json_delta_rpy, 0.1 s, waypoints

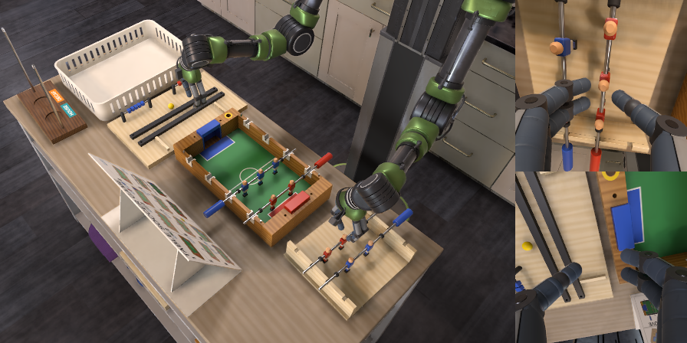R 566 -386 1057, 0 3 -100, 13 99 3, 43, tips 0 -30 145, 12 30 146, -12 29 147. L 539 262 977, 1 10 -99, -5 -99 -11, 23, tips 0 21 145, 12 -20 147, -12 -19 146. Base. Camera 1171 553 2056, -43 -45 -78, -73 68 1

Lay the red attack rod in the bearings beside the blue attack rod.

{"right": {"position": {"x": 0.1, "y": -0.6, "z": -0.4}, "rotation": {"roll": 0.0, "pitch": 0.4, "yaw": 0.6}, "thumb": {"thumb_x": 0.0, "thumb_y": 0.7, "thumb_z": -0.1}, "index": {"index_x": 0.0, "index_y": -0.3, "index_z": -0.1}, "middle": {"middle_x": 0.0, "middle_y": -0.4, "middle_z": -0.1}}, "left": {"position": {"x": -1.3, "y": -0.4, "z": -13.3}, "grip": 0.17, "thumb": {"thumb_x": 0.0, "thumb_y": 0.1, "thumb_z": 0.0}, "index": {"index_x": 0.0, "index_y": -0.1, "index_z": 0.0}, "middle": {"middle_x": 0.0, "middle_y": 0.5, "middle_z": 0.0}}, "base": {"forward": 0.1, "left": 0.0, "turn_left": 0.0}}
